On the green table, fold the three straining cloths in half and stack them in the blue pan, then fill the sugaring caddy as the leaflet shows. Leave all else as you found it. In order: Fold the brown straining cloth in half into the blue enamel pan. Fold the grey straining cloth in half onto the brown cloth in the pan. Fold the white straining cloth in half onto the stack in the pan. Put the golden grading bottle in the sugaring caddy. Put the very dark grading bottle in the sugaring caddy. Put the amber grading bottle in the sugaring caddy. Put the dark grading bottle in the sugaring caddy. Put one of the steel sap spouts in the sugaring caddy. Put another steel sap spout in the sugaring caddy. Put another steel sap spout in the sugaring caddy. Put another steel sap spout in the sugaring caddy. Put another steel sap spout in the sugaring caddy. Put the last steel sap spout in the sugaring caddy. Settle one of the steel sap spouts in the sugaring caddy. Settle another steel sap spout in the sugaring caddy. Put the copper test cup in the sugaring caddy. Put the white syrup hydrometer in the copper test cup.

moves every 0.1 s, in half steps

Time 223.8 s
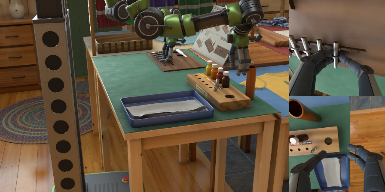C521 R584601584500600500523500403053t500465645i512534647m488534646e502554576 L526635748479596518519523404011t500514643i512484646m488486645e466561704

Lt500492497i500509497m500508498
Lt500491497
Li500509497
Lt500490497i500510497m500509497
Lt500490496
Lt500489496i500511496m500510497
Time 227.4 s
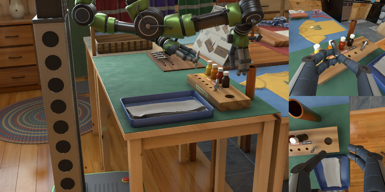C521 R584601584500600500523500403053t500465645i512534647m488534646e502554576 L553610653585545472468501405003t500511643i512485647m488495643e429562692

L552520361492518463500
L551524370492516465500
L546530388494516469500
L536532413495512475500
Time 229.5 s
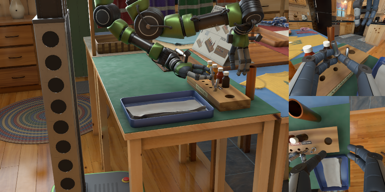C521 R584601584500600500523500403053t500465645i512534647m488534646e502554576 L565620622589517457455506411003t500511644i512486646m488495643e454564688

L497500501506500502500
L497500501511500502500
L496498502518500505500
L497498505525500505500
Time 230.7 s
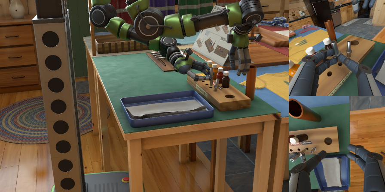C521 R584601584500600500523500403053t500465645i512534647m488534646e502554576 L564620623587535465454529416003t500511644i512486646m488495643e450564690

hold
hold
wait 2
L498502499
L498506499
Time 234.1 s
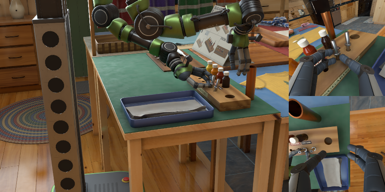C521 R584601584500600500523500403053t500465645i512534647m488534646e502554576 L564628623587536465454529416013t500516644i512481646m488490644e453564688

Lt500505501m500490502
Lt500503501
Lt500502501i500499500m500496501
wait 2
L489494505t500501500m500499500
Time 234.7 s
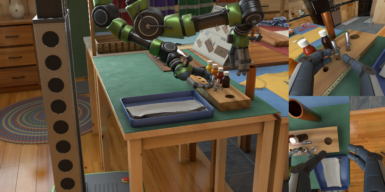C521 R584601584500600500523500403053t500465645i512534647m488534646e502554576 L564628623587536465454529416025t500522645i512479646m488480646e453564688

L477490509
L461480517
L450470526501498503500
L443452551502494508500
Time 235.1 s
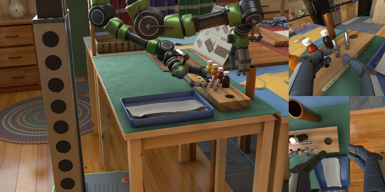C521 R584601584500600500523500403053t500465645i512534647m488534646e502554576 L560625625587536465454529416026t500523645i512479646m488479646e447564690

L441440576501488516500
L445440601501482523500
L453448618501478527500
L460460625503474531500
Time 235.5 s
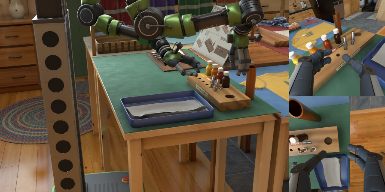C521 R584601584500600500523500403053t500465645i512534647m488534646e502554576 L552617638585545472458525413026t500523645i512479646m488479646e433563695

L465470631503470534500
L467478633504470537500
L469482637504468537500
L468486638504468537500
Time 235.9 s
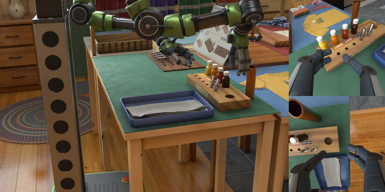C521 R584601584500600500523500403053t500465645i512534647m488534646e502554576 L547614656579559483465520408026t500523645i512479646m488479646e424561693

L468488641504468537500
L468492641503468538500
L469494639503468538500
L471498638503470538500
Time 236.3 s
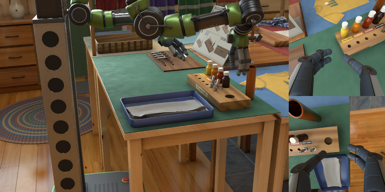C521 R584601584500600500523500403053t500465645i512534647m488534646e502554576 L542612680566575498479516404026t500523645i512479646m488479646e423561687

L472502639504470537500
L472508639504470537500
L472512639504470537500
L472516639504470537500
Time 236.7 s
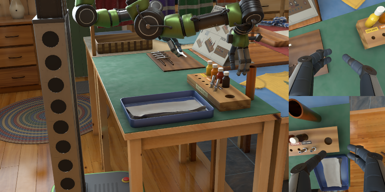C521 R584601584500600500523500403053t500465645i512534647m488534646e502554576 L537613701550586508491514401026t500523645i512479646m488479646e430562684

L472520639504470537500
L472524639504470537500
L472526639503470538500
L473528637504472537500
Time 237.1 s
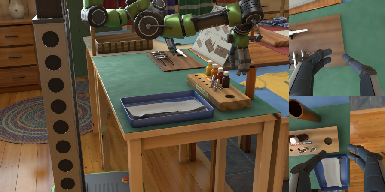C521 R584601584500600500523500403053t500465645i512534647m488534646e502554576 L533617723530594516504515401026t500523645i512479646m488479646e441564686

L472530636504472537500
L468534638503472534500
L465538636503474534500
L466544620504476529500
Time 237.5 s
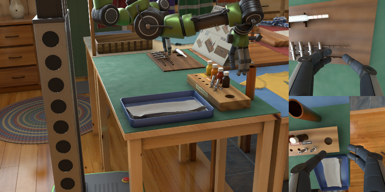C521 R584601584500600500523500403053t500465645i512534647m488534646e502554576 L528622744510598520515518403026t500523645i512479646m488479646e453564695

L472548597502480526500
L480550564502486518500
L487548540501490513500
L492540519
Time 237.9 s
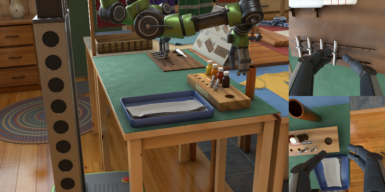C521 R584601585500600500523500403053t500465645i512534647m488534646e502554576 L524630757496598521521521405026t500523645i512479646m488479646e460562702

L496528509
L498520503
L497512501
L498508499
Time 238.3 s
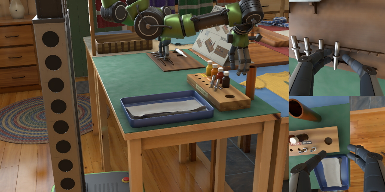C521 R584601584500600500523500403053t500465645i512534647m488534646e502554576 L524634758495598521522522405026t500523645i512479646m488479646e461562704

hold
hold
hold
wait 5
Lt500495500i500504500m500504500
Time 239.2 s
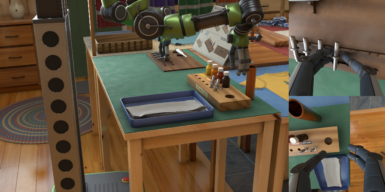C521 R584601584500600500523500403053t500465645i512534647m488534646e502554576 L524635758495598521522522405026t500522645i512479646m488479646e461562704

hold
L498498499
Lt500495500i500504500m500504500
Lt500495500i500504500
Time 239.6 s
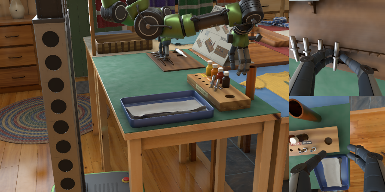C521 R584601584500600500523500403053t500465645i512534647m488534646e502554576 L524635758495598521522522405016t500516645i512483646m488484646e461562704

Li500499500m500504500
Lt500499500i500501500m500499500
Lt500494497i500506498m500504498
Lt500489495i500511497m500508497
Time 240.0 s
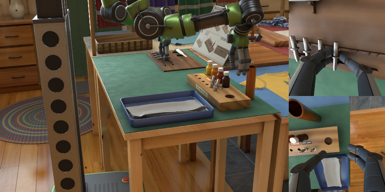C521 R584601584500600500523500403053t500465645i512534647m488534646e502554576 L524635758495598521522522405013t500514645i512483646m488484646e461562704

Lt500490496i500509497
Li500509497m500509497
hold
hold
hold
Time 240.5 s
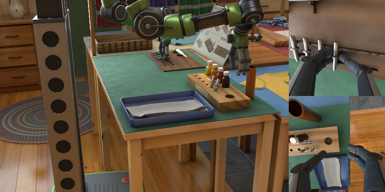C521 R584601584500600500523500403053t500465645i512534647m488534646e502554576 L524635758495598521522522405012t500513645i512484646m488485646e461562704

L499478494499502497500
L501456488500504493500
L504438473498508482500
L505432455495514472500
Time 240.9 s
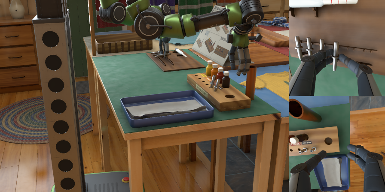C521 R584601585500600500523500403053t500465645i512534647m488534646e502554576 L525630756498598521521521405012t500513645i512484646m488485646e460563702

L509436438492518463500
L512442423491520457500t500491496i500509496m500509497
L516450409491520457500t500489495i500511496m500510496
L520456400491520457500t500488495i500512496m500511496
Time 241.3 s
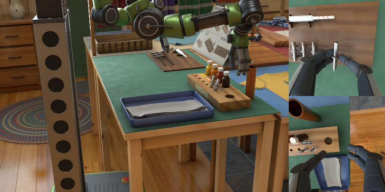C521 R584600584500600500523500403053t500465645i512534647m488534646e502554576 L527620744523596515514512402011t500513644i512485646m488485646e451564694

L525462391491520457500t500487495m500512496
L525468386490520454500
L527472380490522454500
L527476380490522454500
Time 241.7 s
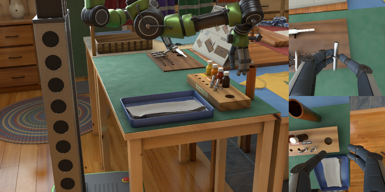C521 R584601584500600500523500403053t500465645i512534647m488534646e502554576 L532615726546589507505505400011t500513645i512485646m488485646e441564685

L527480380490522454500
L527484383489520456500
L526486384489520456500
L528488386489520456500
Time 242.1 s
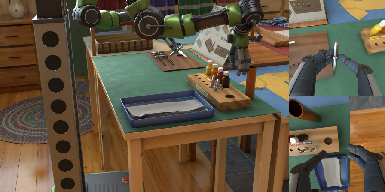C521 R584601584500600500523500403053t500465645i512534647m488534646e502554576 L537612708565576496495499400011t500513645i512485646m488485646e432562679

L529492384490522454500
L529492384490522454500
L530494382490522454500
L530494382489520456500
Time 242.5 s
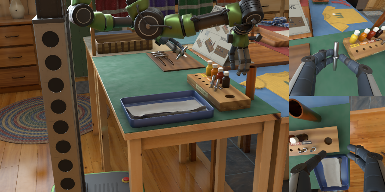C521 R584601584500600500523500403053t500465645i512534647m488534646e502554576 L542611689580558485483497401011t500513645i512485646m488485646e425561679

L531496381489520456500
L532498379489520456500
L535500379492522455500
L539502376491522457500
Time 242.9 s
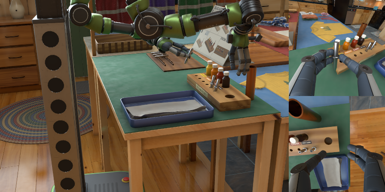C521 R584601584500600500523500403053t500465645i512534647m488534646e502554576 L548610671589537473472497404011t500513645i512485646m488485646e423561684

L543506371492520458500
L547510365491518460500
L551516360492518463500
L554522362492518465500
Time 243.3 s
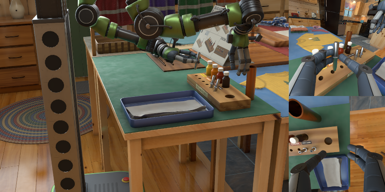C521 R584601584500600500523500403053t500465645i512534647m488534646e502554576 L555611650591517463463500407011t500513645i512485646m488485646e432563691

L549526376493516468500
L542530397495514472500
L529534426496512478500
L520536450497508486500
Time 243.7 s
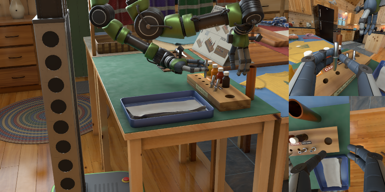C521 R584601584500600500523500403053t500465645i512534647m488534646e502554576 L562616634590502457457503410011t500513645i512485646m488485646e448564690

L509530472498506492500t500490496i500510496m500510496
L505522486t500492497i500508497m500508497
L501514496
hold
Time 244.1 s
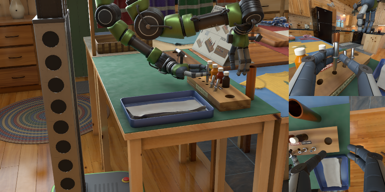C521 R584601584500600500523500403053t500465645i512534647m488534646e502554576 L562619632589500455455503411011t500514645i512485646m488485646e456564688

hold
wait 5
L498498503
hold
hold
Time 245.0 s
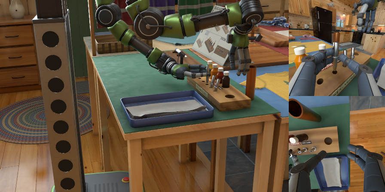C521 R584601584500600500523500403053t500465645i512534647m488534646e502554576 L563620632589500455455503411011t500514645i512485646m488485646e456564688

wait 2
L497500501
L497504501
L497506501
L498508499
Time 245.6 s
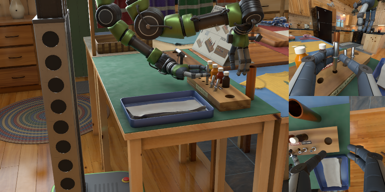C521 R584601584500600500523500403053t500465645i512534647m488534646e502554576 L562620632589500455455503411011t500514645i512485646m488485646e456564688

L498510499
L497512501
L497514501
L497512501
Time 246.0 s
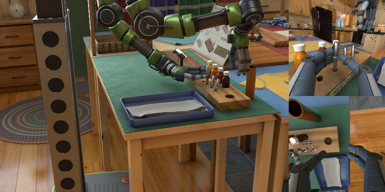C521 R584601584500600500523500403053t500465645i512534647m488534646e502554576 L562622632589500455455503411011t500514645i512485646m488485646e458563688

L499512502
L499512502
L499512502
L497512501
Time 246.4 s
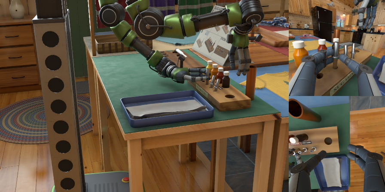C521 R584601584500600500523500403053t500465645i512534647m488534646e502554576 L562624632589500455455503411011t500514645i512485646m488485646e461563687

L497512501
L497510501
L497510501
L499508502
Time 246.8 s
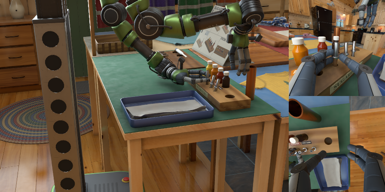C521 R584601584500600500523500403053t500465645i512534647m488534646e502554576 L562626632589500455455503411011t500514645i512485646m488485646e463563687

L497506501
hold
hold
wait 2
L500500500
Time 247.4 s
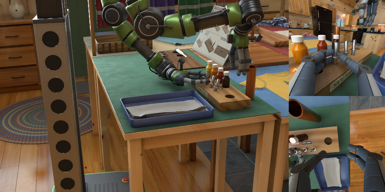C521 R584601584500600500523500403053t500465645i512534647m488534646e502554576 L562627632589500455455503411011t500514645i512485646m488485646e464563686

L500502500
hold
L499504502
hold
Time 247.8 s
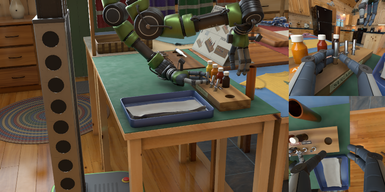C521 R584601584500600500523500403053t500465645i512534647m488534646e502554576 L563628632589500455455503411011t500514645i512485646m488485646e465562686

L497504501t500491497i500510496m500510496
Lt500489496i500511495m500511495
Lt500488495i500512495m500512495
L497498501
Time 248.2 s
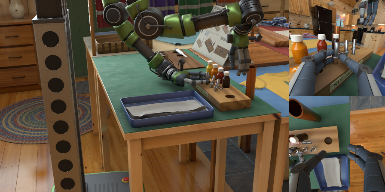C521 R584601584500600500523500403053t500465645i512534647m488534646e502554576 L563628632589500455455504411011t500514645i512486646m488486646e465562686

Lt500487495
hold
hold
hold
hold
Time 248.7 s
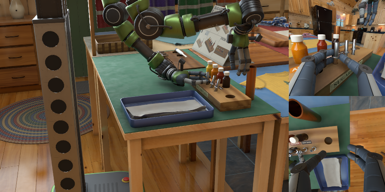C521 R584601584500600500523500403053t500465645i512534647m488534646e502554576 L563628632589500455455504411011t500514645i512486646m488486646e465562686

L496500502t500490497i500509497m500509497
Lt500497499i500503499m500503499
Lt500501500i500499500m500499500
Lt500502500i500498500m500498500
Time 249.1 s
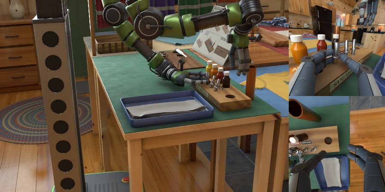C521 R584601584500600500523500403053t500465645i512534647m488534646e502554576 L563628632589500455455504411014t500516646i512484646m488485646e465562686

Lt500503500i500497500m500496500
Lt500504500i500496500m500495500
hold
Li500499500m500496500
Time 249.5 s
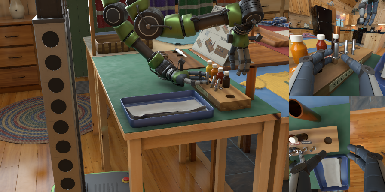C521 R584601584500600500523500403053t500465645i512534647m488534646e502554576 L563628632589500455455504411022t500520646i512481646m488481646e465562686

Lm500497500
hold
Lm500498500
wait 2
L496498502t500503500i500497500m500496501
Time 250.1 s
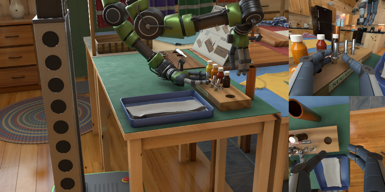C521 R584601584500600500523500403053t500465645i512534647m488534646e502554576 L563628632589500455455504411023t500520646i512481646m488479646e465562686

L493496503t500504500m500495501
L487494505i500497500m500495501
L479490510m500496501
L466482518
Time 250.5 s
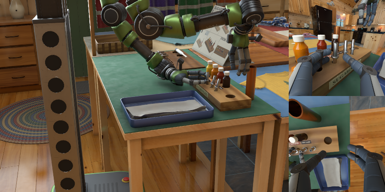C521 R584601584500600500523500403053t500465645i512534647m488534646e502554576 L561627633589501455455503411031t500524646i512478646m488474647e463563687

L455472527499498502500t500499500i500501500m500503500
L444456549502494508500t500496499m500503499
L440446573502490518500t500499500m500504500
L443444597506486526500t500496499i500502500m500503499
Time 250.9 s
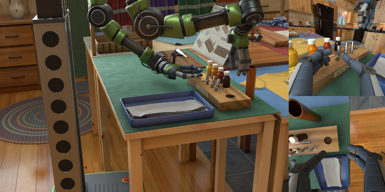C521 R584601584500600500523500403053t500465645i512534647m488534646e502554576 L553621640590506457457502410027t500522645i512479646m488477647e447564691

L448450610507484532500t500501500i500500501m500502500
L458460614508482535500
L465470614508480537500i500499500
L470476613507480539500
